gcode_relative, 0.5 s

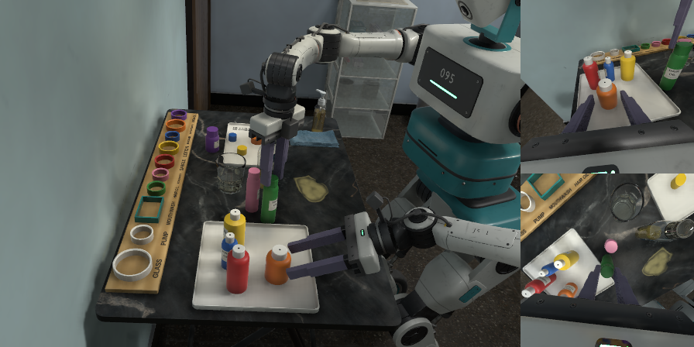R 549 2 132, 0 0 -100, -86 -51 0, 32. L 557 197 59, 82 -33 -47, -37 -93 0, 63. Base. Camera 848 784 710, -27 -78 -56, -96 28 7

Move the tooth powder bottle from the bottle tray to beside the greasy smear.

T1 G91 G1 X0.0 Y0.0 Z0.0 A0.0 B0.0 C0.0 S40.0
T2 G91 G1 X31.7 Y-12.1 Z-17.9 A0.0 B0.0 C0.0 S40.6
